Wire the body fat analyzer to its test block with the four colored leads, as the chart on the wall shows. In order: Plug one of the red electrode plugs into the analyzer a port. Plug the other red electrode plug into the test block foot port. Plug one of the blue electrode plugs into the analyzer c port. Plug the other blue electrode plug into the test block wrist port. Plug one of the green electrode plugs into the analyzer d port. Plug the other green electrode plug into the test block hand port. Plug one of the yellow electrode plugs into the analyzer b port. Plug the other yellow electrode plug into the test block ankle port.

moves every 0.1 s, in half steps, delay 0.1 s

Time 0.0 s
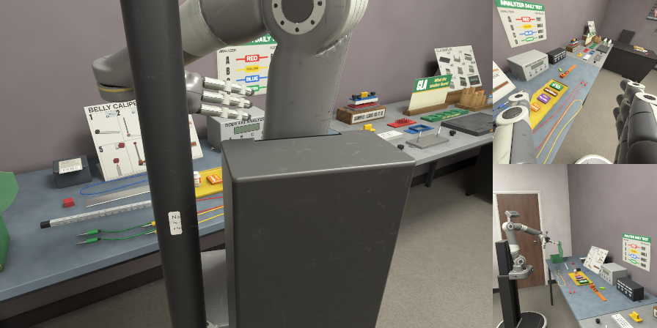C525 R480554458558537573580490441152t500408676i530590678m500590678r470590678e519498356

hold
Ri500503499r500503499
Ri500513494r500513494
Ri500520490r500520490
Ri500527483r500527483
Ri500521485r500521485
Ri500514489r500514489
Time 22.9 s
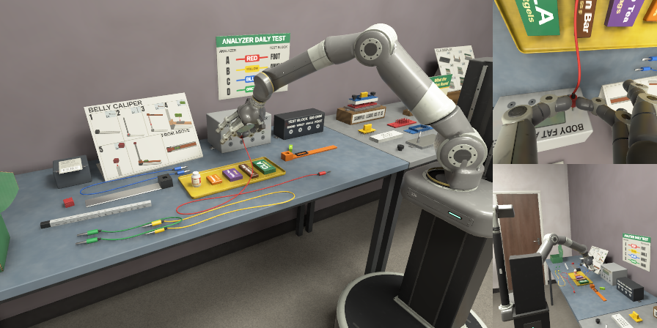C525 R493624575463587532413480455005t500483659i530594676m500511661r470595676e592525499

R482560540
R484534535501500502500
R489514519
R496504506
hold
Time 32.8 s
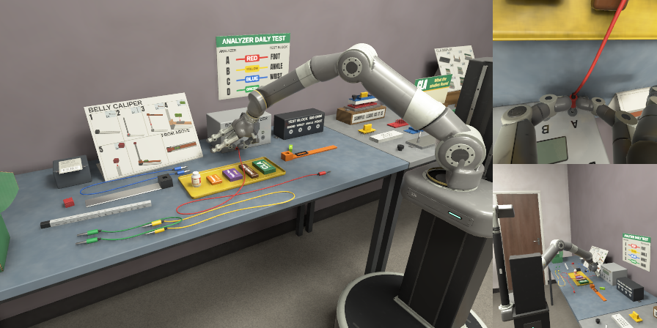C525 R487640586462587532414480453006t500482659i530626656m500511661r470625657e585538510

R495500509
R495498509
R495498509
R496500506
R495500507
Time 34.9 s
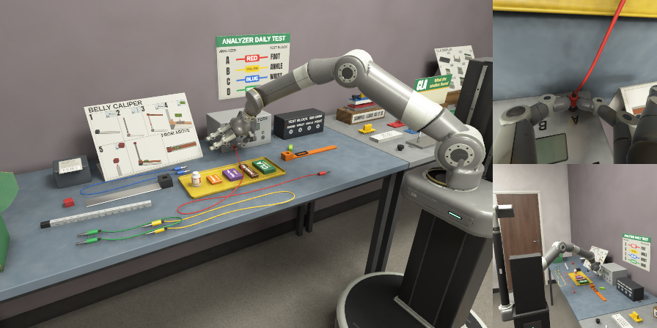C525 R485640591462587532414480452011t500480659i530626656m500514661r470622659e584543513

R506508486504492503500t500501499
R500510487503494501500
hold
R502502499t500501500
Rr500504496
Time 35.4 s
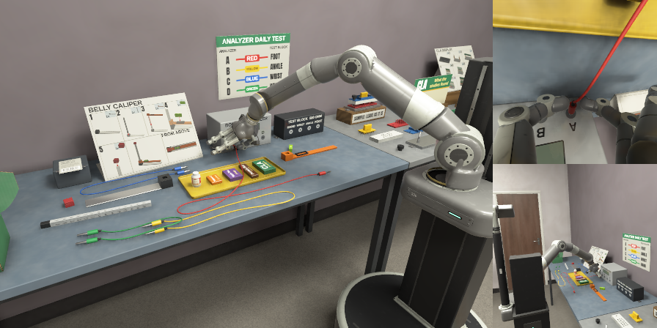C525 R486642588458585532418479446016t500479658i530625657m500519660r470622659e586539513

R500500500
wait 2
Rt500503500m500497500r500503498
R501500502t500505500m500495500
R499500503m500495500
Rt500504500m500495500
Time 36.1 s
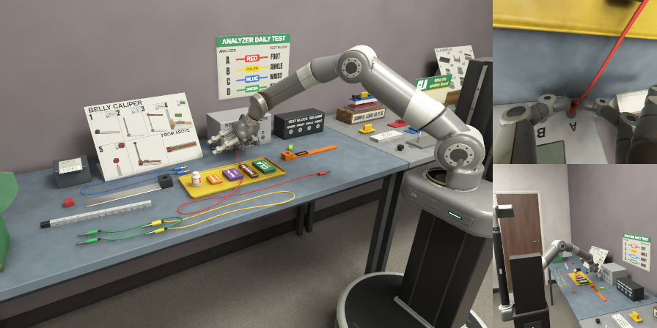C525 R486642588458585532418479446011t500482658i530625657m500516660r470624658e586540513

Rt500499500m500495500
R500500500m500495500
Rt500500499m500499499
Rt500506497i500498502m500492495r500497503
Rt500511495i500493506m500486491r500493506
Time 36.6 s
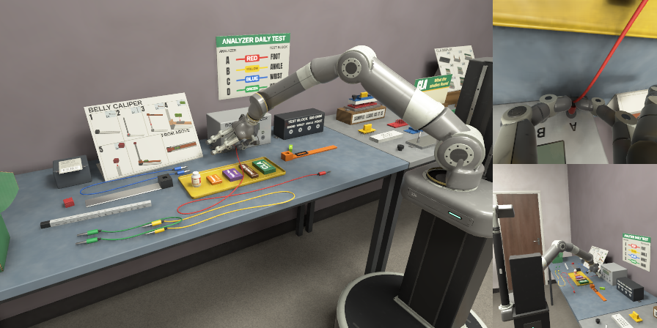C525 R486642588458585532418479447005t500482658i530625657m500511661r470625657e586540513

R497500504t500510495i500492507r500493506
R495498507t500511494i500492507m500484490r500492506
R492498511t500513493i500492506m500481488r500492506
R492496515t500515492i500492506m500479486r500492506
R491494518t500516491i500493505m500476484r500492505
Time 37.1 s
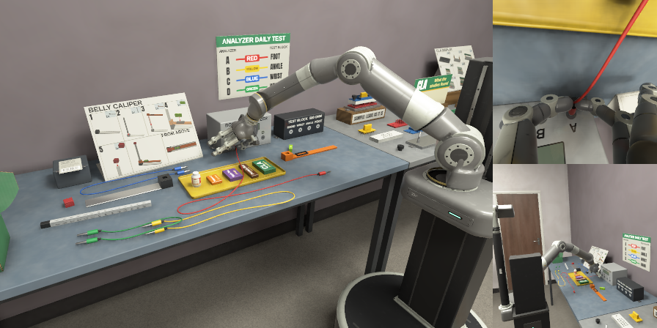C525 R485643589458585531418479447002t500485657i530614666m500510659r470613666e585541514

R490494520t500518489i500494504m500474481r500492505
R490496520i500497502m500472480r500492505
R490496516t500519488i500497502r500492505
R491494513i500497501r500493503
R493494512
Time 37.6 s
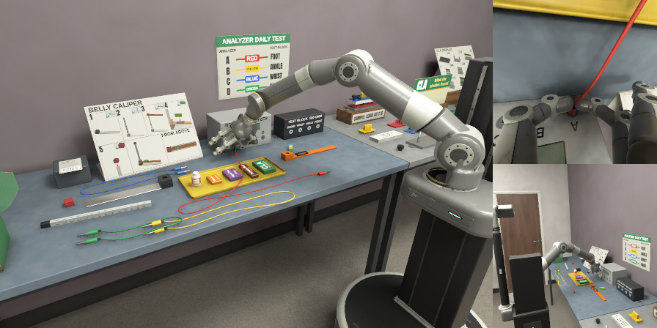C525 R484642591458585531418479447001t500485657i530607671m500509659r470603673e585543515

Ri500498501r500497501
Ri500494503r500497501
hold
R495496507
R499496503i500496502r500499501
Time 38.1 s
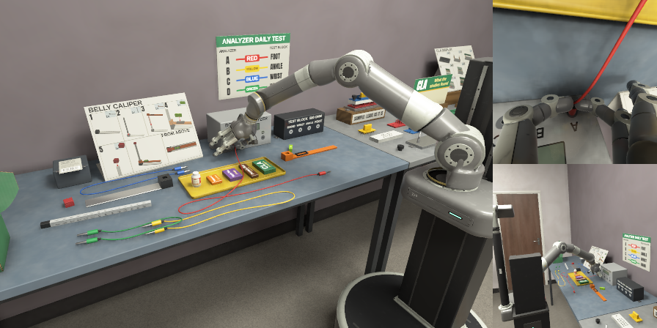C525 R484642591458585532418479447001t500485657i530599675m500509659r470595676e585543515

R502498499
R503500496
hold
hold
Rt500516490i500501499m500474482r500502499
R501500502t500506495i500512493m500488491r500513493
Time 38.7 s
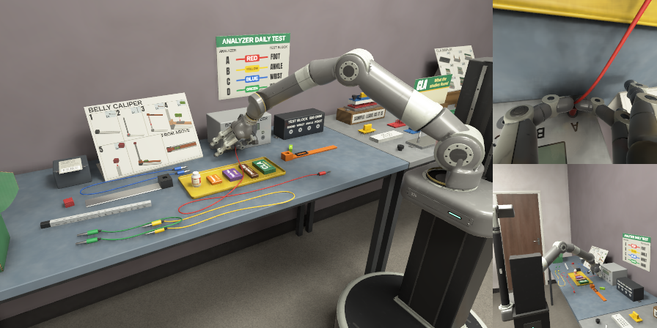C525 R484643591458585532418479447000t500486657i530596676m500510659r470595676e585542515

Rt500493501i500519489m500506499r500517491
Rt500488501i500521487m500514501r500521487
Rt500488501i500516489m500515501r500516489
Ri500510491r500511491
R502494495t500497500m500504500r500507493
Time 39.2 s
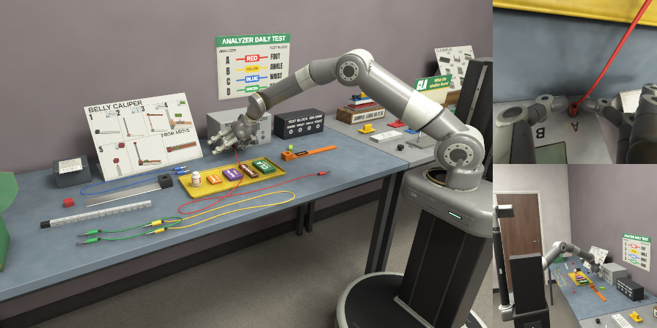C525 R484643591458585532418479447023t500476658i530620661m500522660r470619662e585542515

R505488491i500505496m500500501r500504496
R506474486i500503497m500499500
R513460480498502501500m500499500
R529442468493510504500i500505496
R548430457487520506500i500503497
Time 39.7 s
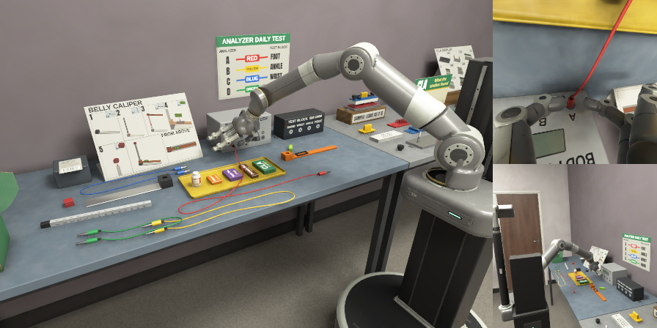C525 R487636588457585532417478448027t500474658i530619662m500524660r470620661e587537513

R565426446482532509500r500505496
R576426441477540511500i500505496
R582428440473544513500i500503497
R585430438472546511500
R590438438473546509500i500505496
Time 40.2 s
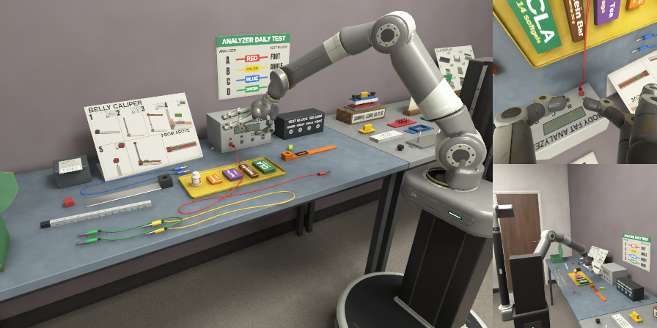C525 R509614571458586529409459489026t500474658i530618662m500524660r470625657e607512495

R595448440472546507500
R602456441474546506500
R605464442476548505500i500505496
R605478442477550498500
R601498442479554488500i500501498
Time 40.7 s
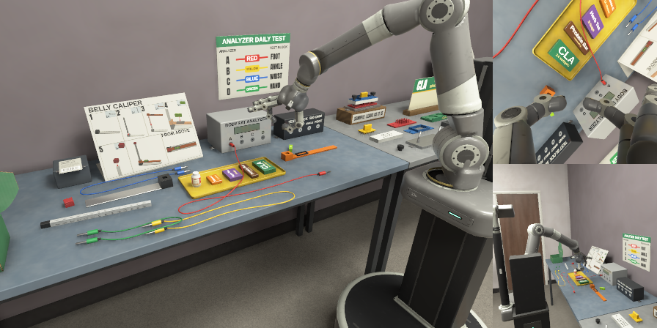C525 R537603555465590527419456538026t500474658i530624657m500524660r470625657e631499480

R584530445486554476500
R567558451493552463500
R557574457499552456500i500501500
R556578459502552454500i500500501
R554572460507550456500i500500501
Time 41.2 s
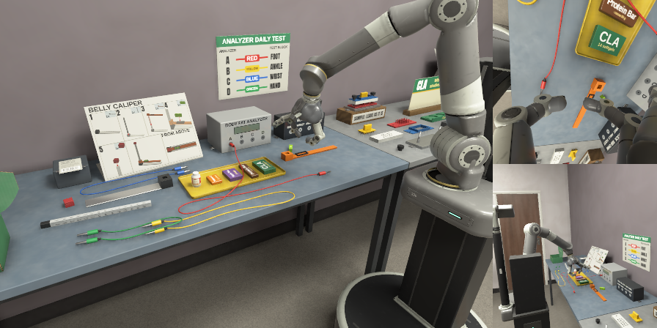C525 R556616543502596529436479574026t500474658i530626656m500524660r470625657e628500476

R549566463512544461500
R537554471512534470500
R528540480509524478500i500501499
R515520490505512487500i500502498
R505506496
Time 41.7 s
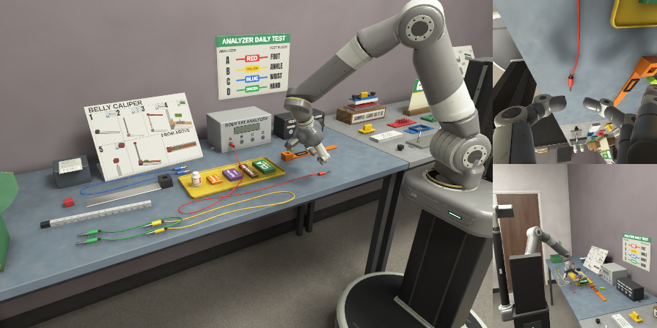C525 R568630535537588531459486590026t500474658i530623659m500524660r470625657e607508470

hold
hold
hold
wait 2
R506518504
R511540508
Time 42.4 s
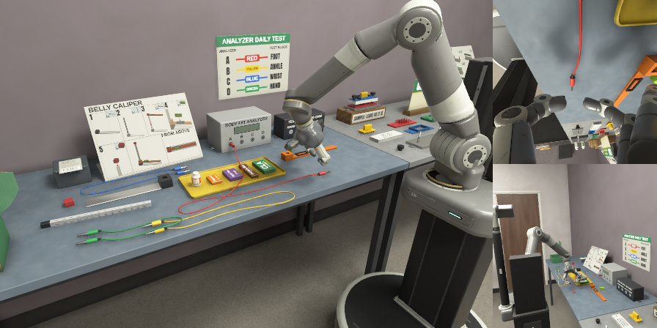C525 R568630535538587531459486590026t500474658i530623659m500524660r470625657e606509470

R514554511
R516560510501500502500
R515552508
R510538506
R507526505
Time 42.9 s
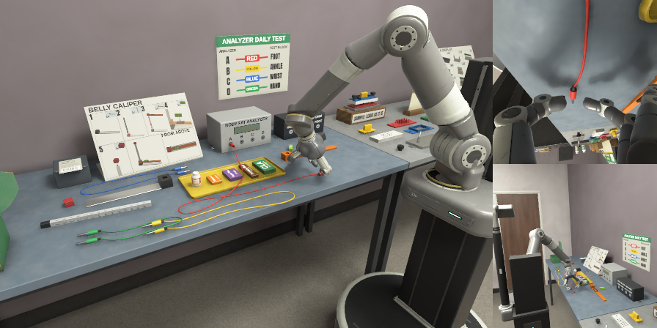C525 R571644538538587531460486590026t500474658i530623659m500524660r470625657e599514471

R506518504
R503510501
hold
R500500500
hold
hold
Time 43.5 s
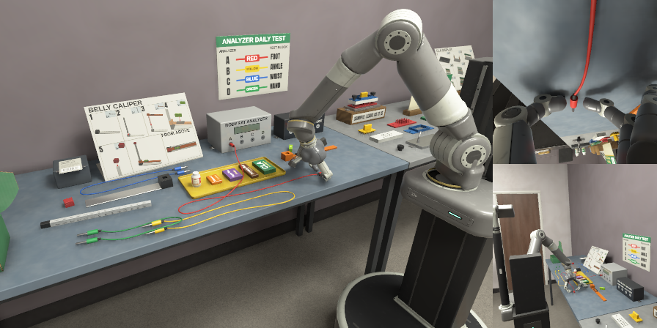C525 R573648538538587531459486590026t500474658i530623659m500524660r470625657e596515472

hold
Rt500505500i500502498m500495500
hold
Rm500495500
Rt500503500m500495500
Rt500503500m500495500
Rt500503500m500495500
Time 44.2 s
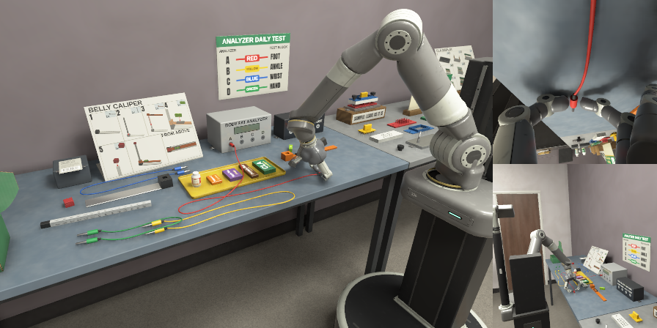C525 R573648538538587531459486590015t500479658i530622659m500517660r470625657e596515472

Rt500504500m500495500
Rt500504500m500495500
Rt500504500m500495500
Rt500500499m500499500
Rt500505496i500501499m500491494r500497502
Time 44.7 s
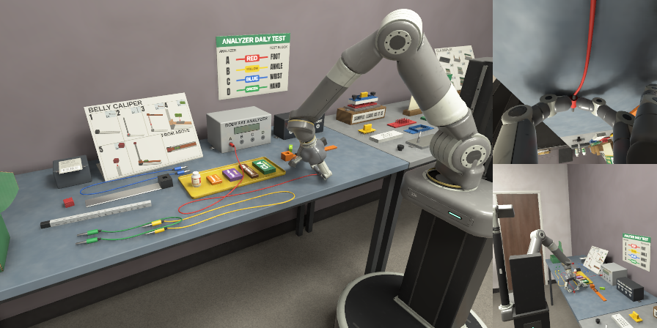C525 R572648538538587531459486590006t500483659i530622659m500512661r470625657e596515472

Rt500510493i500497502m500483488r500494505
Rt500514491i500494505m500477484r500493506
Ri500493506r500492506
Rt500516491i500494504r500492506
Ri500495503m500477485r500492506
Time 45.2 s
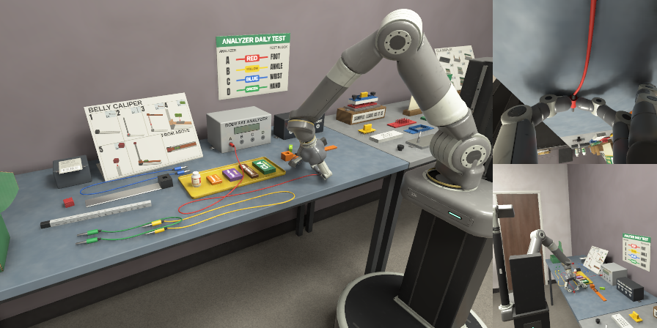C525 R573648538538587531459486590006t500482658i530614666m500512660r470618663e596515472

Ri500495503r500492505
Ri500493504r500492505
Ri500492504m500476484r500492505
R500496500t500515490i500493504r500492505
R500486500i500492504r500492504
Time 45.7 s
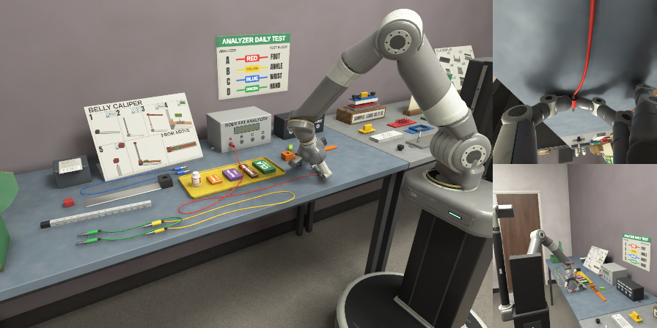C525 R572648539538587531460485590006t500483659i530605671m500512660r470604672e597515472

R502474499i500492504
R500462500
R512452510496494502500i500495502r500497501
R535442525494484505500
R561442543493474512500
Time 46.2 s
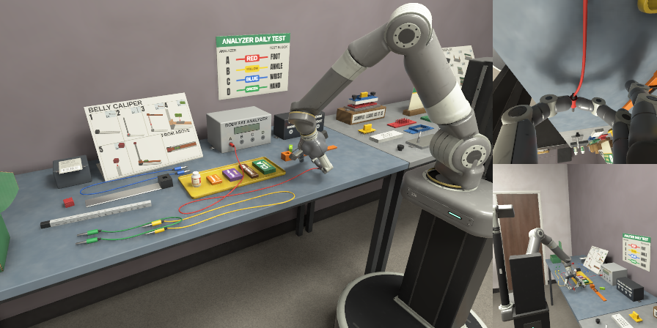C525 R573640539536588531458486590006t500483659i530596675m500512660r470597675e603511472

R579448557492464515500
R590456565493456517500
R593458568495452518500
R591460567497456517500
R578466560500460513500
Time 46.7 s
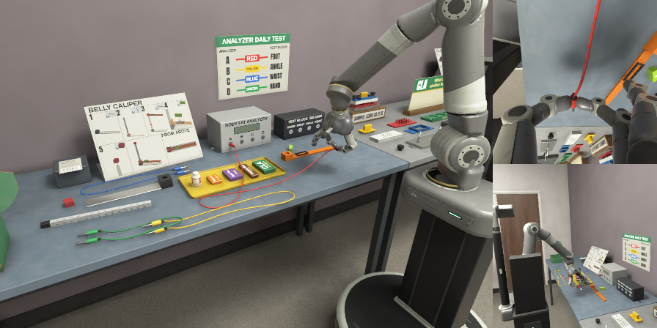C525 R596625557508594533428483567006t500483659i530594676m500512660r470595676e645497478

R566472557503464510500
R553476554504470507500
R538480550503474505500
R526484548504476503500
R524486548504478503500
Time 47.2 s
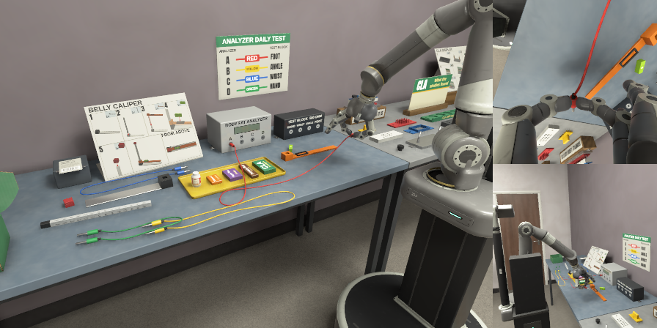C525 R610619571491594534414475544006t500483659i530594676m500512660r470595676e656496478

R524488548504478503500
R517488552503478501500
R511488555504478498500
R508490556504478500500
R509492556504478500500
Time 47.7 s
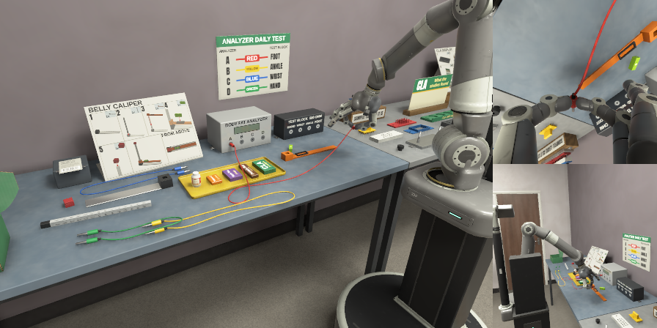C525 R615615585482593533407473524006t500483659i530594676m500512660r470595676e647497481

R508488567505476497500
R508486581507470496500
R506486590508466498500
R499486603509462500500
R487484613513456498500
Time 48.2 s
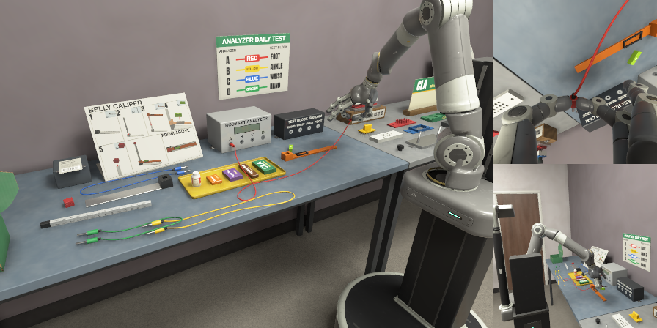C525 R617611608474591532403475494006t500483659i530594676m500512660r470595676e631504501

R471488614514456497500
R462490603513460498500
R461492584513466498500e485544570
R468496562511476499500e491534549
R482498531507488501500e499518525
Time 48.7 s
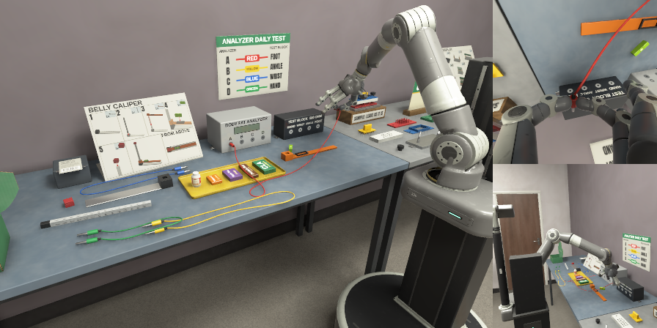C525 R609609633465589530411479460006t500483659i530594676m500512660r470595676e626514520

Re500502504
hold
hold
hold
hold
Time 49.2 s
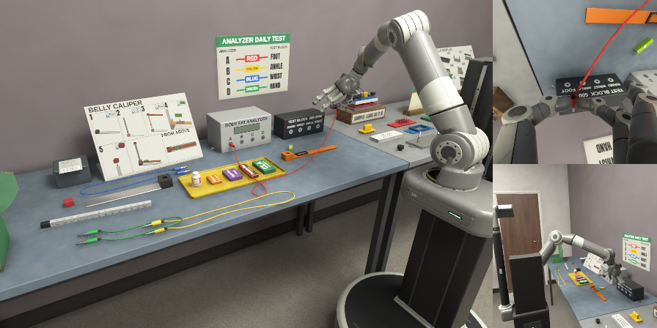C525 R606609637463588530413480454006t500483659i530594676m500512660r470595676e626517523

R499502498
R501522497500498500500
R503548496501498502500
R504576498
R500596500503500501500
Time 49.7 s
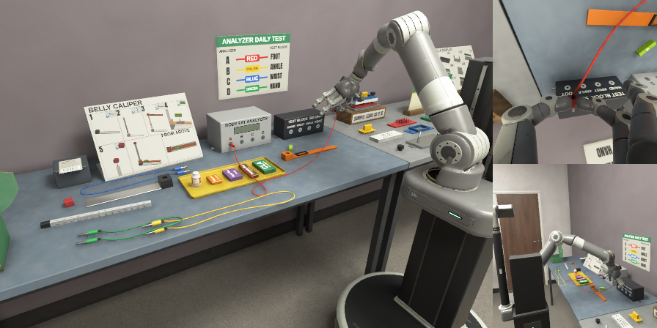C525 R606614637463588530414479454006t500483659i530594676m500512660r470595676e626517524

R491598513503500501500
R484586530
R482562536
R483538533
R487516520503500501500
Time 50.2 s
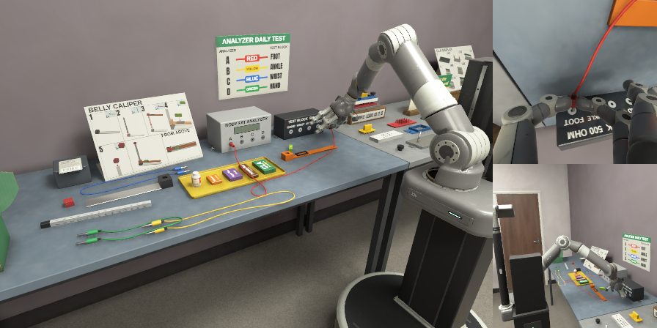C525 R603638643462587531414479453006t500483659i530594676m500512660r470595676e623530537

hold
hold
R502498499
hold
hold
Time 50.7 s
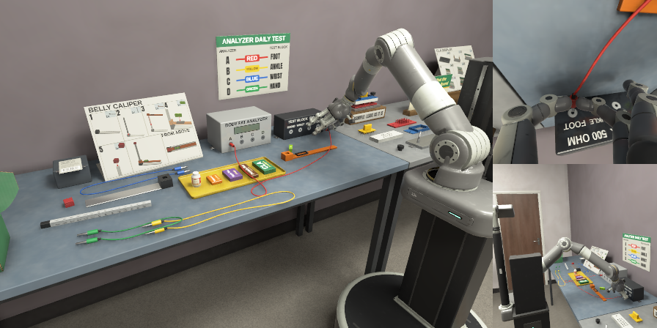C525 R602639645462587532414479453006t500483659i530594676m500512660r470595676e623530537

hold
R499500503
R496500506
R495500509500502500500
R494500510
R494500510
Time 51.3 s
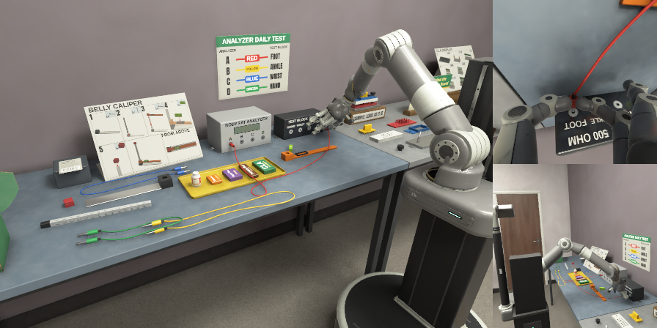C525 R601639646462587532414479454006t500483659i530594676m500512660r470595676e623531538

R495500509e490510503
R496500511
R495500509
R495498509
R495498509502498499500
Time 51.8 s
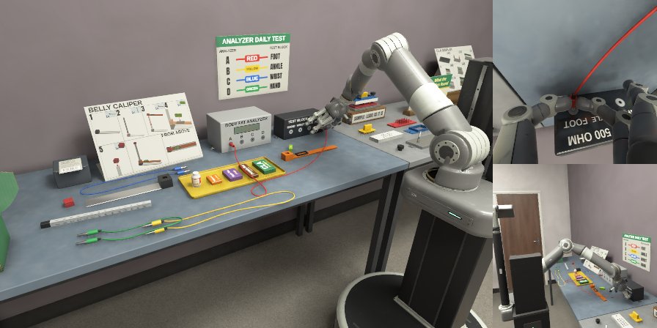C525 R600639649462587532414479454006t500483659i530594676m500512660r470595676e621534539

R495500512502496499500
R494500510500496500500
R494498510501496502500
R491498513501494502500
R493498512
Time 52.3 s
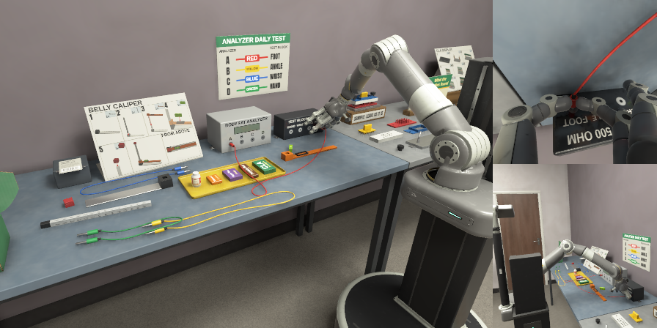C525 R599640651461587531415479451006t500483659i530594676m500512660r470595676e621536541

hold
hold
R497498504t500509495m500486493
R498498501t500501500m500498500
R500498500t500498500m500501500
Rt500497500m500503500
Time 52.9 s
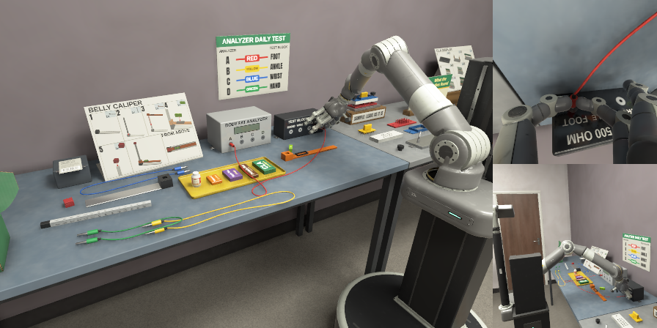C525 R599640651460587530416479450006t500483659i530594676m500512661r470595676e622536542

R505502496503498501500t500495500m500504500
R507506488505496502500i500507497m500506500r500506497
R506510486506496504500t500499499i500516491m500504499r500517491
R501510488i500517491r500517490
R499508494i500516490r500516490
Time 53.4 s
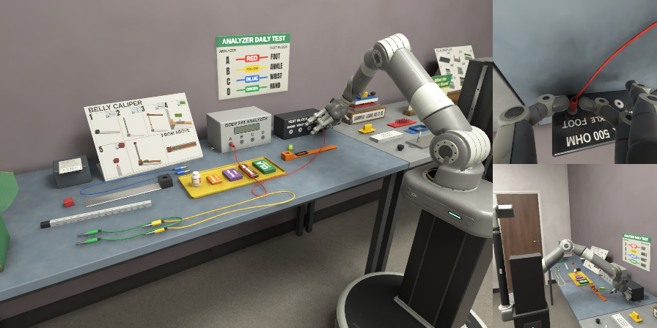C525 R600641649458585532418480447016t500479658i530605671m500518661r470605671e624534541

Ri500514490r500513491
Ri500511491r500510493
R500500500i500508493r500507494
Rr500504496
hold
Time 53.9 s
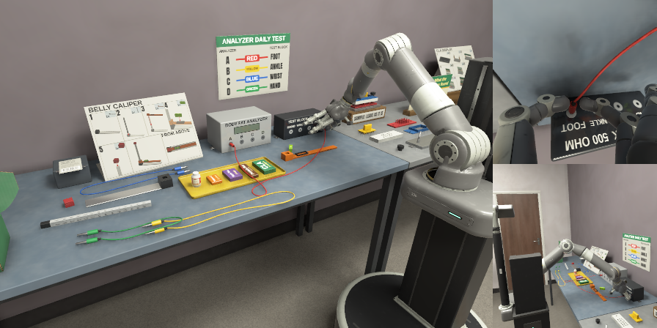C525 R599642649458585532418480447016t500479658i530622659m500518660r470622659e624534541

hold
R500500500t500505500m500495500
R499500503
Rt500505500m500495500
Rt500504500m500495500
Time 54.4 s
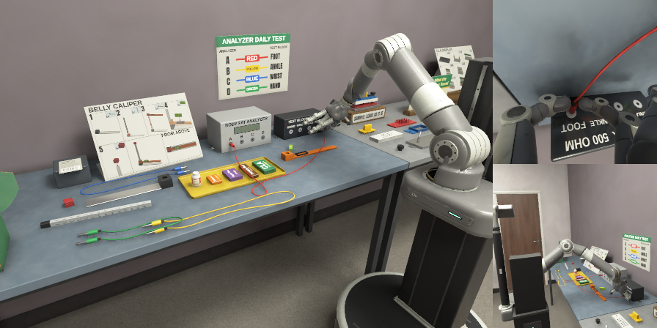C525 R599642649458585532418480447008t500483658i530624657m500514660r470624657e624534541

Rt500499500m500495500
Rt500499499m500499499
Rt500507496i500497503m500488493r500497503
Rt500515491i500495505m500479485r500495505
R498500501t500520488i500492506m500471479r500493506
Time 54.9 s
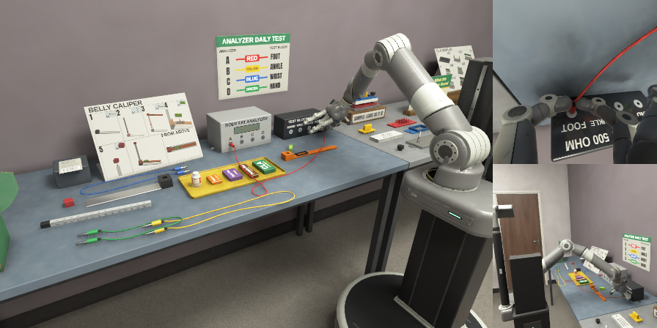C525 R599642649458585532418480447005t500483658i530624657m500511660r470624657e624534541

R495500504i500492506r500492506
R494496510t500519488i500492506r500492506
R491494513i500492505r500492506
R488494517503498501500i500492505r500492505
R486494518i500492505m500472480r500492505
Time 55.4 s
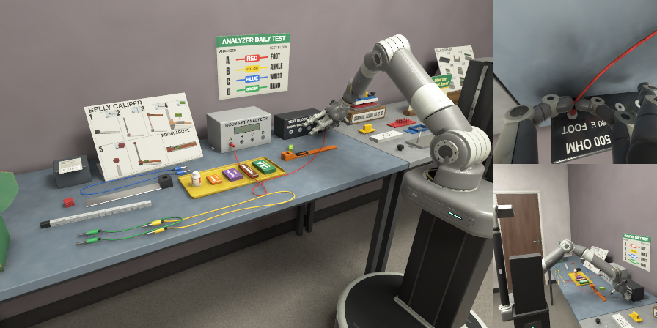C525 R599643650458585532418479447000t500486657i530612667m500510659r470613666e623535542

R486494520i500492505r500492505
R486494522i500492505r500492505
R490494516i500491504r500493504
R492494511
Ri500495502
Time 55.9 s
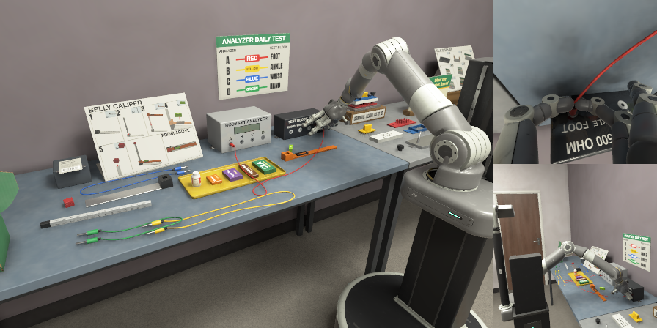C525 R598643652458585532418479447000t500486657i530599674m500510659r470601674e623537543

hold
hold
R495494504
R498496501
R501498497
R503500496r500498501
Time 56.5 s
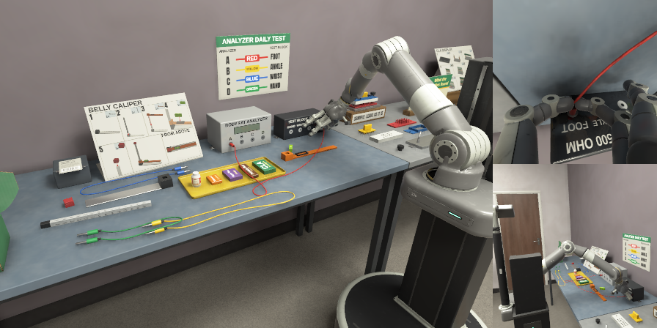C525 R598642652458585533418480447000t500486657i530594676m500509659r470599675e623537543

R503500496
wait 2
R501498497t500516490i500503499m500475483r500501499
R500498500t500505496i500513493m500490492r500512493
Rt500492501i500521488m500507499r500521487
Rt500488501i500526483m500514501r500522485
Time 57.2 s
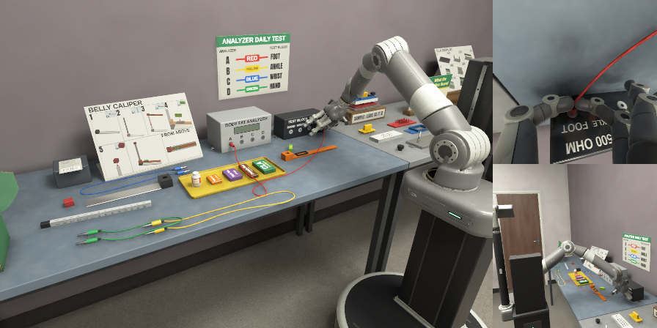C525 R598643652458585532418479447000t500486657i530599674m500509659r470601674e623537543

R500500500t500488501m500515501
hold
R503496496t500497500m500504500r500505496
R505488491m500500501
R506474486m500499500
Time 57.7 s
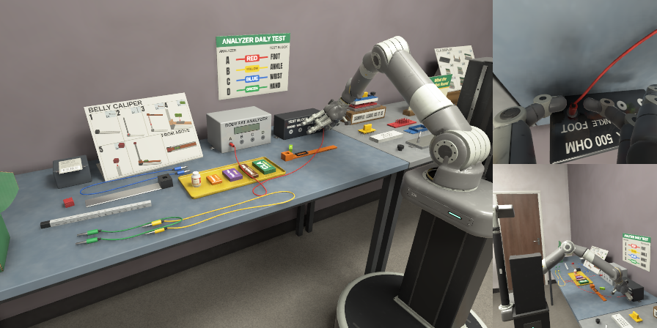C525 R598642652458585532418480446028t500474658i530624658m500525660r470621660e624536543

R506460479r500502498
R490448461499502498500
R466440441498504496500
R442442424499506494500e465442419
R426448418499506494500e459448411
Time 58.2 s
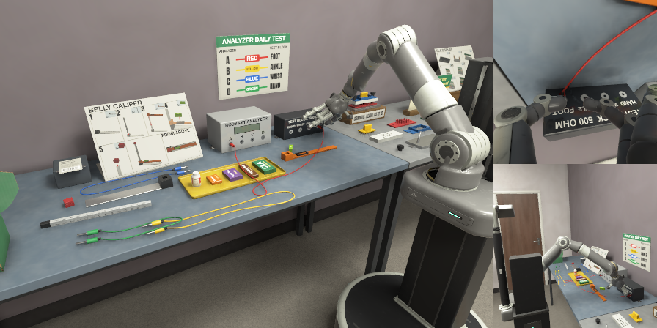C525 R596631643459585533417480447027t500474658i530624658m500524660r470625657e623526532

R418452415499506494500
R418452415499508494500
R418452415499508494500
R419454417498506492500
R420456419498506492500
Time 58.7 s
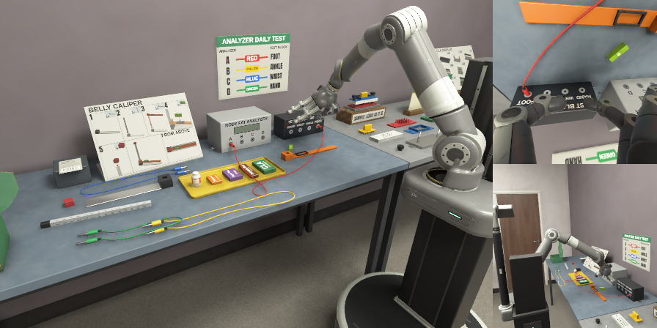C525 R575617619465587536413485453027t500474658i530624658m500524660r470625657e615513508

R420458419501508493500e492478428
R414464420500508496500e500482440
R406470421499506498500
R399480425499506498500
R397486426500506500500
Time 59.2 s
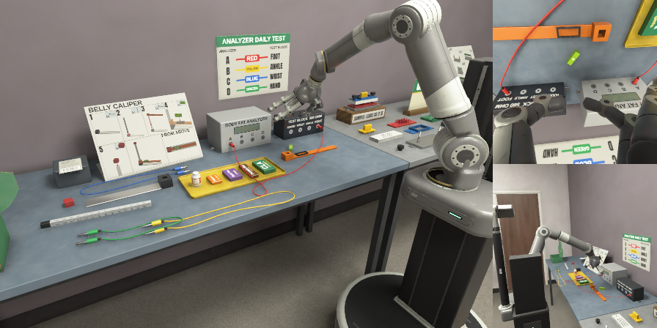C525 R552607597471588538410488459027t500474658i530624658m500524660r470625657e612508489

R398488428500506500500
R398486428500504500500
R397488426500504500500
R399488425499506503500e454528451
R399486427499506503500
